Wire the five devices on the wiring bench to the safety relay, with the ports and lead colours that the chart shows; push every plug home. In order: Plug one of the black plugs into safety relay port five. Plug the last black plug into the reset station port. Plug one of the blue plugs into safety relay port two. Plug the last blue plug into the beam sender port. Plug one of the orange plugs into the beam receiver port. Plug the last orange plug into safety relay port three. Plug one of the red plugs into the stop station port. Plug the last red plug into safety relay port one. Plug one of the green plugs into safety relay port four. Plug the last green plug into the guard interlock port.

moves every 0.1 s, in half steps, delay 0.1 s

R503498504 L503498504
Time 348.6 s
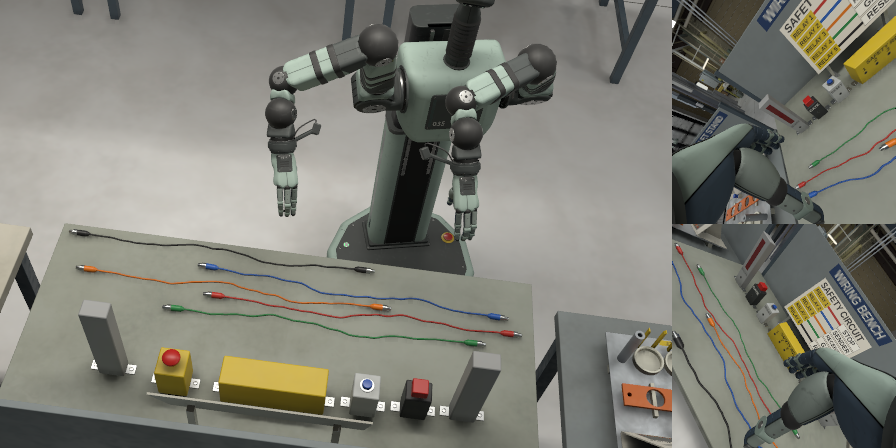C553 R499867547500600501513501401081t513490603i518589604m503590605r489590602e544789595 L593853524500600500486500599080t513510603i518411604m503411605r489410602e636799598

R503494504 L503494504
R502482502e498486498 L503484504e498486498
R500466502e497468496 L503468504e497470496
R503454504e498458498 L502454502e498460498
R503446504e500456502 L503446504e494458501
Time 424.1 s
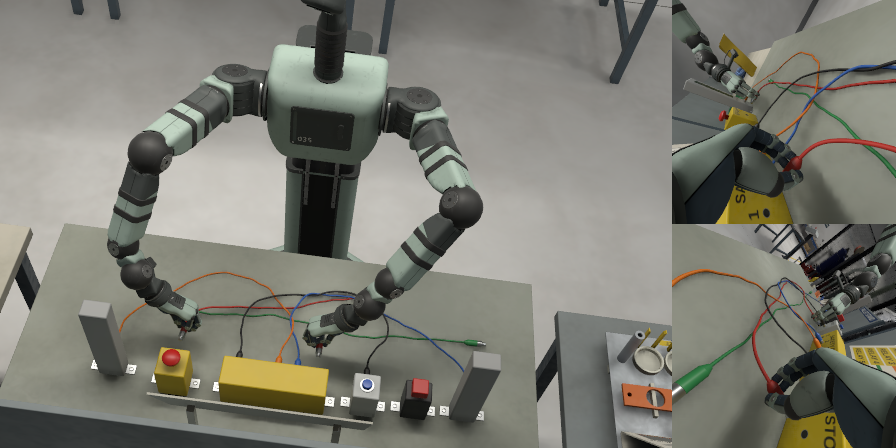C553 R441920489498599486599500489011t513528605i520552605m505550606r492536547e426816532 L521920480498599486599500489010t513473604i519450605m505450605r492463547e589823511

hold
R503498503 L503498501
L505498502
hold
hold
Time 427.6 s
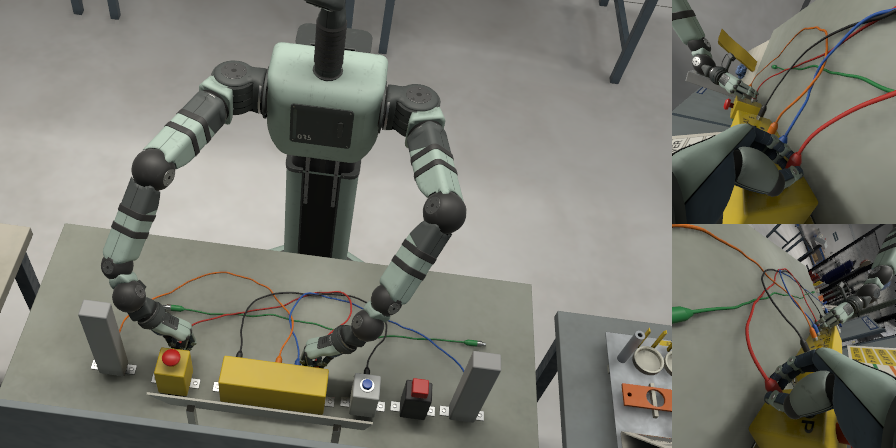C553 R439921474499598480600500498009t515529605i523551606m509551605r492536547e426831531 L519921465497598479599500487008t516470604i514449606m503450606r492463547e581829509

Rt502531484m495484493 L510500472t498472486m501516491
R498496475
Lt501471485i503519492
Ri494482493
hold
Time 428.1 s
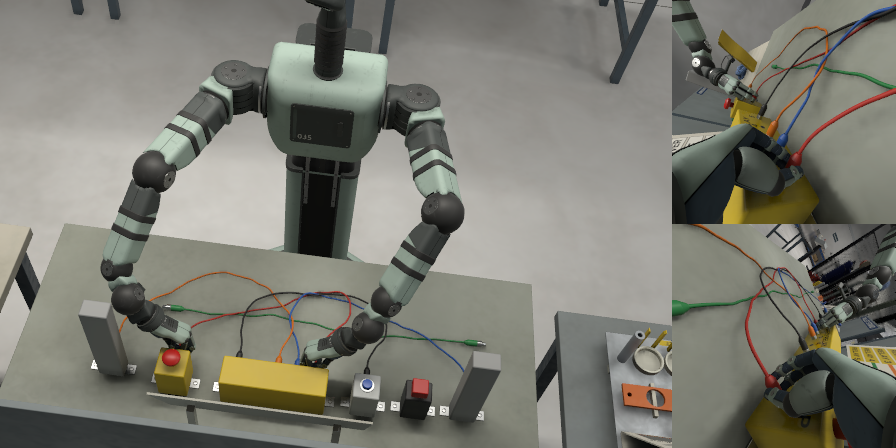C553 R439920473500598479600500499009t518532604i523553606m504552606r492536547e426832531 L520921464497598480599500487008t517470604i513449606m502450605r492463547e581829509

Rt498526486i495482493 L509498476t500473487i504518493m503514493
R500498491t497522489i496484494m500485493 L507498486t499476489i504516494m503512494
R503498503t497519492i496485495m501487494 L506498499t498479491i502514495m502511495
R506498508t497518492i496487495 L504500509t497480492i497513495
R506498515t497517493m500489495 L502500514t498481493i497512496m499510496
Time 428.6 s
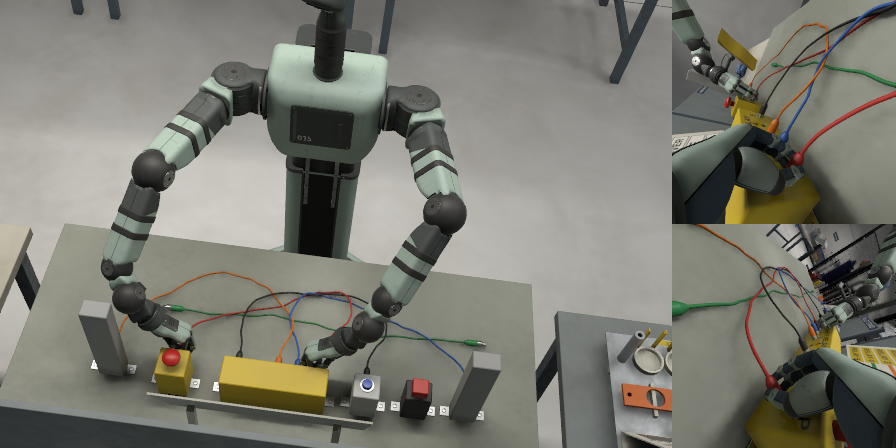C553 R439920473499598478600500498009t517530604i522553606m506551606r492536547e427829531 L520921464497597478599500488009t517472604i520450606m506450605r491463547e582827509

Rt497517493i497489496m499490496 L503498516t499482493i498511496m499509496
Ri497490497m499492497 Li499510496
Rt499517493i498491497 L503498512t501482493
Rt499517494
Rt499514495i499492498m500493497 Lt502485495i498508497m499507497
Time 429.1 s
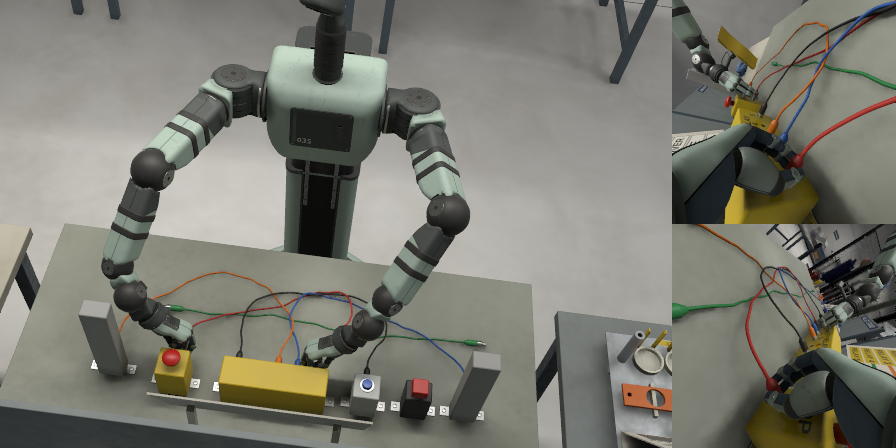C553 R439920474499597478600501498010t515529604i520552606m505551606r492536547e427826531 L520921464498597477599500489010t516472604i520450606m505450605r492463547e583826510

Rt500506498i499497499m500497499 L502498510t501494498i499503499m500503499
R502498506t501500500i499500500m500501500 L501500508t501500500i501500500m501500500
Ri500501500 L501500506t500501500i501499500m501499500
R502498504t500500499i500501500m500501500 Lm500499500
Rt500500499i500501500m500501500 Lt501500500i500499500
R503498503t500498500i500502500m500502500 L501498502t501501500i500498500m500498500
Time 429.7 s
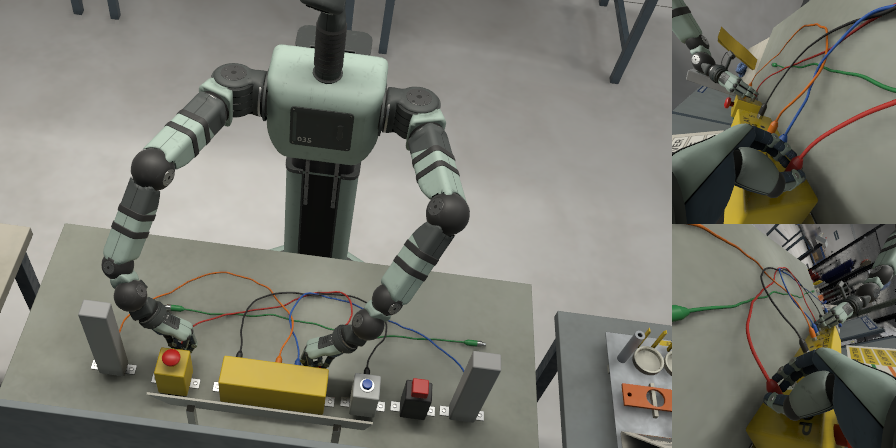C553 R439920474499598478600501498014t515527604i520554606m505552606r492536547e427827531 L520921465498597478599500489014t515475605i520448606m506448606r492463547e583827510

R505488515t500494500i500505499m500506499r500499502 L502488514t500505500i500494500m500494500r500501502
R505474531t499491500i500507499m500508499r500499504 L505474531t498509499i500492499m500492499r500502505e522478506
R506458550500508500500t498493500i500505500m500506500r500499504 L521456548501494502500t498506500r500502506e547464512
R508446560500516500500i500502500r500499505 L540442557501486502500t498503500m500497500r500501505e569452522
R505450552501526497500t499499500r500499504 L558448549501476502500i500499500r500501503
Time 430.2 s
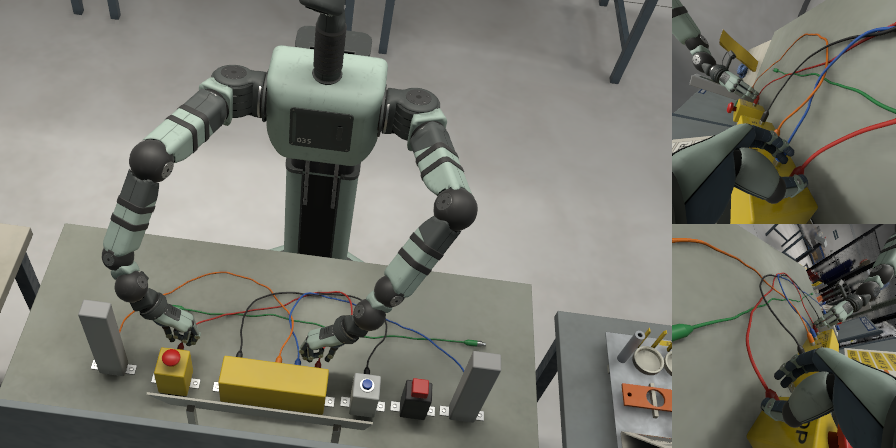C553 R440914481498598478600501494029t514519604i520561605m505560605r492535551e427812532 L522915472498598478600501492029t514482605i520441605m505440605r492466552e593818513

R502466539501534497500r500499504e489448524 L571466532503468501500t499499500r500501502
R498482525501538497500r500500502e488464523 L575482517503464501500
R497494519504538498500e492474517 L572494510503464503500r500500501
R497500519504536498500 L574500509503464503500
R497498519501536497500 L575500513503464501500
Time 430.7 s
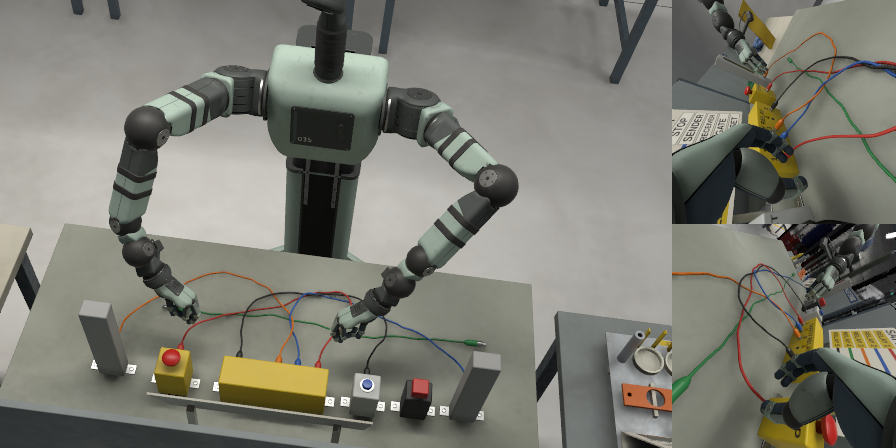C553 R440908489493598481593499463030t513518604i520560605m505561606r492534555e425801538 L541908479503598480597502522029t513482605i520440605m506440605r492466555e612814523

R498498520501538497500 L576498515503464501500
R498498520501538497500 L575498513503464501500
R497498519501538497500 L575500511503464501500
R497500519501538497500 L575500511503464501500
R497498519501538497500 L573500512503464501500
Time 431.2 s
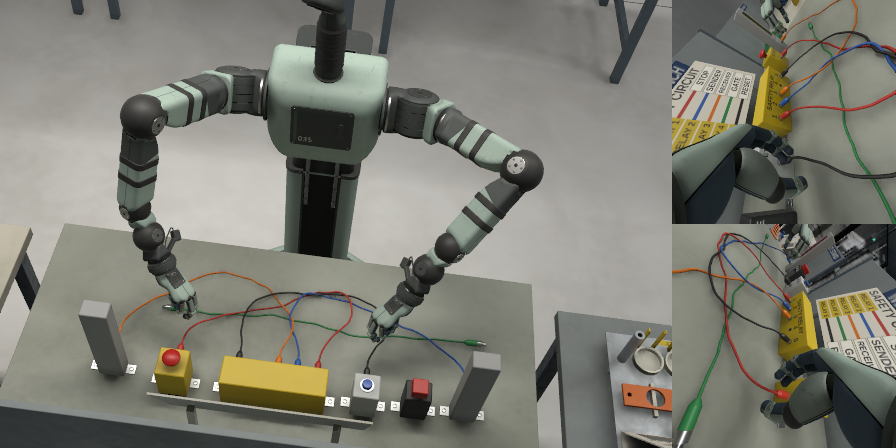C553 R439908494490598485576498435030t513518604i520560605m505561606r492534555e423798541 L560908482507598484586502551029t513482605i520440605m506440605r492466555e623815532

R497498519502538499500 L573500512503464501500e545516553
R497498519502538499500 L575500513503464501500e541520554
R498500520501538497500 L575498513501464502500
R496500521501538497500 L573498512501464502500
R495498519501538497500 L573500512503464501500
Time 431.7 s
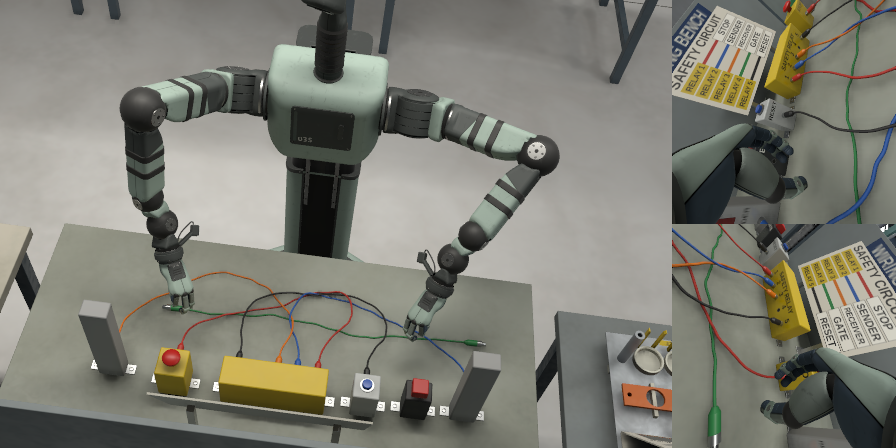C553 R438908499487599491545498411030t513518604i520560605m505561606r492534555e423794543 L582908485511599489562502579029t513481605i520440605m506440605r492466555e637820551

R495498518501536497500 L575500513503464501500
R495500519501536497500 L575500511503464501500
R497502519503538497500 L573502512503464501500
R497504519504538498500 L575504513503464501500
R495514519502536499500 L575516511503466501500
